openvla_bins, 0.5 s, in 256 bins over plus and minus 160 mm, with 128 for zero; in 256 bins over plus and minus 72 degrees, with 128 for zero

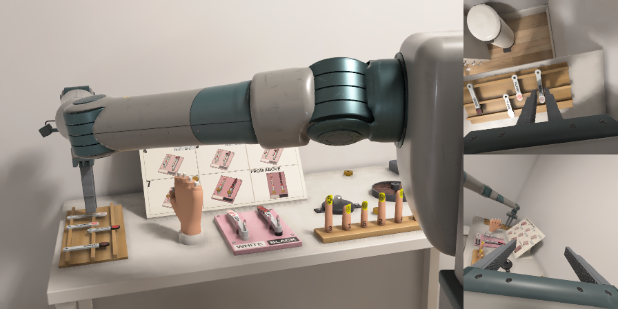R 523 -192 1230, -89 -1 45, 36 -61 70, 128. L -346 126 1346, 5 97 26, -18 -24 95, 20. Camera 498, -4 -96 -26

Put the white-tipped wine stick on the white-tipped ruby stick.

128 128 128 128 128 128 255 128 134 130 128 128 128 40
